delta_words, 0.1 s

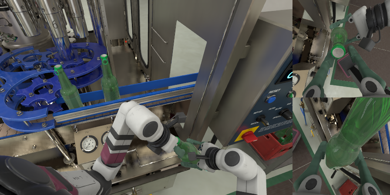R 167 580 297, -42 74 53, 34 -41 85, 77. L 94 484 262, 48 86 14, 65 -24 -72, 38. Head 29 43. Camera 1591, 0 68 73, 100 0 0

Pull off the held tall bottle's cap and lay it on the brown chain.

R up 3 near 2 tipaway 0 close 8 L near 1 tipaway 0 close 10 E500500
